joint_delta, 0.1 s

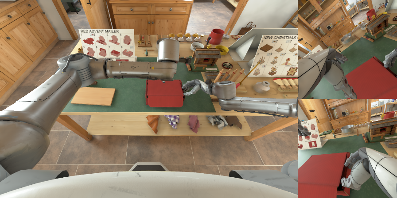R joints 45 72 -85 105 -4 -10 144, 602 -233 852, 2 72 -70, 98 -15 -13, 39, tips 14 24 133, 25 79 135, 6 79 135, -11 82 132. L joints 73 21 -73 104 36 -95 93, 627 -89 982, 3 0 -100, -100 0 -3, 104, tips 9 10 133, 25 -113 135, 6 -113 135, -11 -113 132. Torso joints 740. Base. Head 0 54. Camera 125 -1 1429, 58 0 -81, 0 -100 0

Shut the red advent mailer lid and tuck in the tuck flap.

R481490514488484501492504t499498501i500502500m500501500r500500500 L517496552485609473470500t501500500i500500500m500500500r500500500 T498 B500500500
